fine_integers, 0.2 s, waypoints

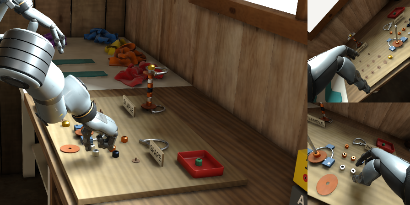R 511 -106 56, -5 34 -94, 99 -7 -8, 17, tips 16 23 123, 26 69 125, 6 44 74, -13 40 67. L 441 300 240, -1 0 -100, -99 16 1, 96, tips 17 13 122, 29 -106 123, 6 -107 125, -18 -107 121. Base. Camera 116 -1359 630, 39 87 -32, 92 -39 7
51089,-10614,5565,-20869,-19258,-2794,1671,1650,2332,12333,2557,6947,12471,560,4359,7445,-1310,4028,6686,44093,30006,24028,20299,-23893,-103,9600,1693,1270,12194,2906,-10600,12348,560,-10692,12459,-1799,-10701,12100,0,0,0

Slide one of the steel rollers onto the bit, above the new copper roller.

51168,-9834,4251,-20881,-19256,-2797,1103,1647,2702,12333,2460,6578,12471,560,4377,7417,-1312,4028,6698,44113,30035,24014,20299,-23891,-106,9600,1694,1267,12195,2906,-10600,12348,560,-10692,12459,-1799,-10701,12100,-2,2,-1
